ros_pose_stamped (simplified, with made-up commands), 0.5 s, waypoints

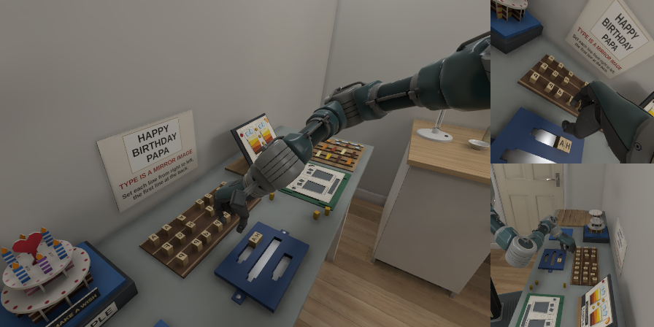R 493 -139 873, 1 -1 -100, 94 -33 1, 22, tips 15 21 124, 15 72 125, 6 43 74, -10 40 65, -21 39 59. Base. Camera 344 265 1284, 24 -84 -49, -96 -28 1
pose: {position: {x: 0.4930, y: -0.1389, z: 0.8732}, orientation: {x: 0.816, y: 0.579, z: 0.002, w: 0.005}}
gripper: {position: 0.0218}
thumb: {thumb_x: 0.0153, thumb_y: 0.0211, thumb_z: 0.1241}
index: {index_x: 0.0154, index_y: 0.0724, index_z: 0.1250}
middle: {middle_x: 0.0059, middle_y: 0.0434, middle_z: 0.0735}
ring: {ring_x: -0.0102, ring_y: 0.0400, ring_z: 0.0652}
little: {little_x: -0.0211, little_y: 0.0389, little_z: 0.0590}
base: {forward: 0.0000, left: 0.0000, turn_left: 0.000}

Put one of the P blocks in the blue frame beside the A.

pose: {position: {x: 0.5555, y: -0.1294, z: 0.8543}, orientation: {x: 0.827, y: 0.562, z: -0.001, w: -0.002}}
thumb: {thumb_x: 0.0156, thumb_y: 0.0206, thumb_z: 0.1241}
index: {index_x: 0.0153, index_y: 0.0721, index_z: 0.1250}
middle: {middle_x: 0.0058, middle_y: 0.0436, middle_z: 0.0738}
ring: {ring_x: -0.0103, ring_y: 0.0400, ring_z: 0.0652}
little: {little_x: -0.0207, little_y: 0.0389, little_z: 0.0593}
